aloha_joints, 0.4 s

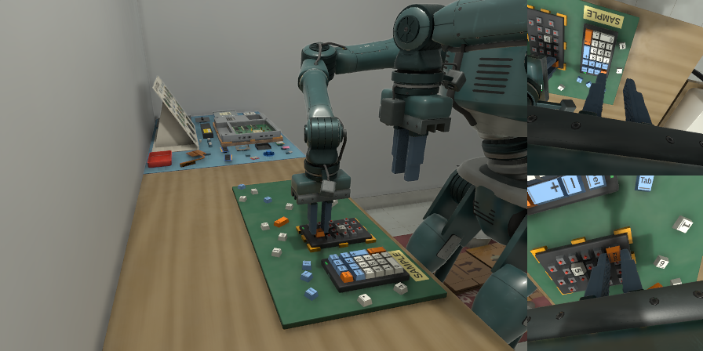R joints 88 6 -110 81 -90 72 -14, 450 14 56, 0 -5 -100, 100 -1 0, 16. L joints 113 49 -106 122 -76 84 -109, 371 175 236, 0 0 -100, 0 100 0, 24. Torso joints 394. Base. Camera 709 652 447, -20 -91 -37, -97 23 -3
[1.978, 0.857, -1.841, 2.136, -1.330, 1.466, -1.910, 0.22, 1.528, 0.102, -1.922, 1.411, -1.567, 1.264, -0.243, 0.14, 0.394, 0.000, 0.000, 0.000]

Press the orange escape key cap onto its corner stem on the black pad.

[1.978, 0.857, -1.841, 2.136, -1.330, 1.466, -1.910, 0.22, 1.513, 0.098, -1.930, 1.397, -1.577, 1.252, -0.239, 0.28, 0.394, 0.000, 0.000, 0.000]
